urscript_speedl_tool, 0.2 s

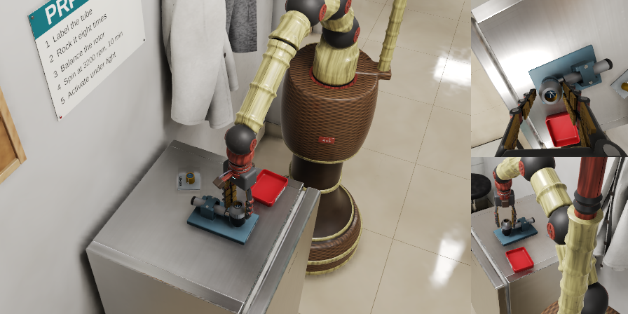R 30 1236 1042, 1 100 0, -71 0 70, 61. Base. Camera 1336, 1 70 71, 100 -2 0

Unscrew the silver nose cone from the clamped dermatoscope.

speedl(in_tool([0.004, 0.003, 0.003, -0.01, 0.01, -0.02]), a=5)
rq_move(137)
set_base([0.000, 0.000, 0.00])
